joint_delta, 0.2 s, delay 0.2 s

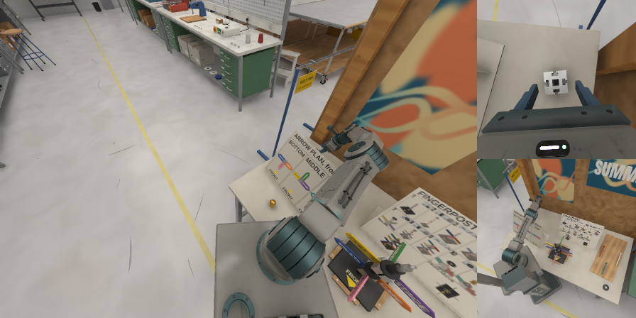R joints 54 80 29 45 -6 58 91, 629 -413 64, 29 29 -91, 70 -72 0, 75. Torso joints 590. Base. Camera -3 146 833, 60 -3 -80, -6 -100 0

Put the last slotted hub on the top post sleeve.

R482548494464502488487500 B500500500
